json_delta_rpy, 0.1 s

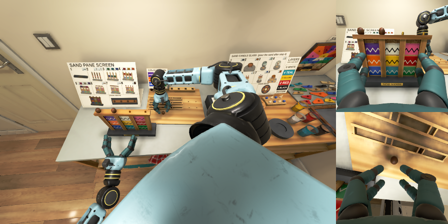R 407 -348 76, -15 9 -98, -54 -84 0, 33, tips 18 -25 131, 19 24 131, -19 25 131, -19 -25 131. L 398 -55 149, 65 -75 8, -75 -66 0, 110, tips 19 63 131, 19 -63 131, -19 -63 131, -19 63 131. Base. Head -49 55. Camera 100 -55 660, 37 -43 -82, -75 -66 0

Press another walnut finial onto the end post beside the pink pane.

{"right": {"position": {"x": -0.3, "y": -0.9, "z": -1.9}, "rotation": {"roll": 0.2, "pitch": 0.2, "yaw": -0.3}}}
